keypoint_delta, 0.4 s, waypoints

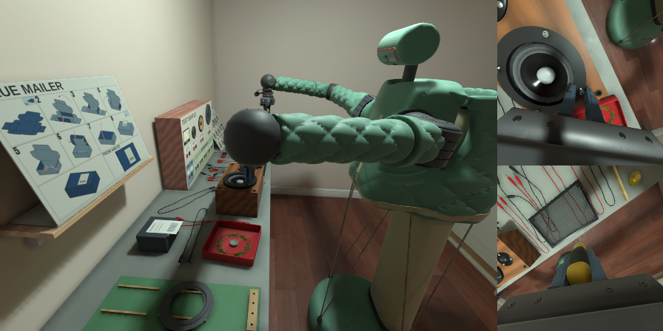R 116 305 1483, 0 100 -1, 46 1 89, 29. L 7 480 939, 0 100 0, 64 0 -77, 18. Base. Camera 1443, 0 40 92, 100 -1 0

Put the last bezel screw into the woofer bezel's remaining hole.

R500500500504500508495500491 L501499498 B500500500
